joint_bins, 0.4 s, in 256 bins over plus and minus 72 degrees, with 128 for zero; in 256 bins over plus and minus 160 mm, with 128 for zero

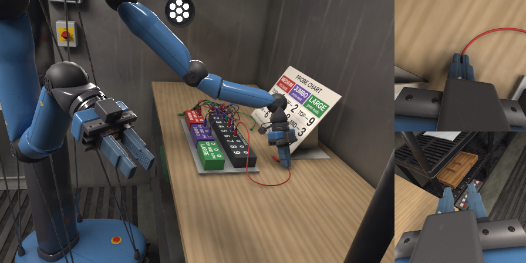R joints 17 0 143 0 -75 0, 523 -353 309, 89 -28 -37, -30 -95 0, 27. L joints 16 43 41 26 -67 -61, 732 308 17, 39 -31 -87, -62 -78 0, 2. Torso joints 677. Base. Camera 752 -704 581, -32 84 -44, 91 40 10

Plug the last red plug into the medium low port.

128 128 128 128 128 128 73 128 127 133 128 124 129 1 128 128 128 128
